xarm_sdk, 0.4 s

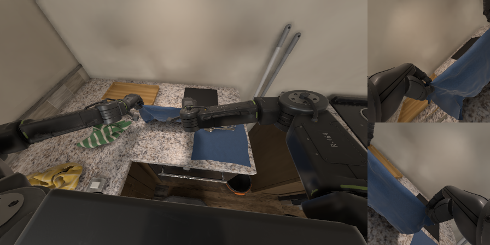R 527 41 1085, 37 5 -93, 92 11 37, 0, tips 12 42 100, 14 51 105, 2 47 104, -11 44 102, -23 45 92. L 527 265 1086, 36 -4 -93, -92 10 -37, 0, tips 15 -39 102, 18 -49 107, 2 -40 103, -10 -38 102, -23 -40 92. Base. Head 6 54. Camera 126 9 1541, 58 6 -81, 10 -100 0
right.set_servo_cartesian([527.1, 40.9, 1085.5, 158.3, -0.3, 96.8])
right.set_gripper_position(0)
right.move_thumb(11.5, 42.4, 99.6)
right.move_index(14.0, 50.8, 105.0)
right.move_middle(2.5, 46.6, 104.3)
right.move_ring(-10.6, 43.9, 102.0)
right.move_little(-23.4, 45.3, 92.1)
left.set_servo_cartesian([526.9, 265.1, 1086.2, -158.5, 0.1, -96.4])
left.set_gripper_position(0)
left.move_thumb(14.9, -39.4, 101.8)
left.move_index(18.0, -49.4, 106.7)
left.move_middle(2.4, -40.5, 103.2)
left.move_ring(-10.4, -38.3, 101.7)
left.move_little(-23.3, -39.6, 92.1)
base.move(0.0, 0.0, 0.0)
head.move(5.7, 54.3)

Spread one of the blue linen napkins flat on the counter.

right.set_servo_cartesian([475.2, 40.0, 1035.6, 164.4, 0.0, 97.9])
right.move_thumb(16.7, 63.0, 86.6)
right.move_index(17.0, 31.1, 96.6)
right.move_middle(4.1, 39.9, 100.8)
right.move_ring(-10.6, 43.8, 102.1)
right.move_little(-23.3, 45.2, 92.1)
left.set_servo_cartesian([474.2, 264.8, 1035.6, -164.4, -0.2, -96.4])
left.move_thumb(17.3, -66.0, 84.8)
left.move_index(16.4, -24.8, 95.3)
left.move_middle(4.1, -35.4, 100.5)
left.move_little(-23.2, -39.6, 92.1)
base.move(0.1, 0.0, 0.0)
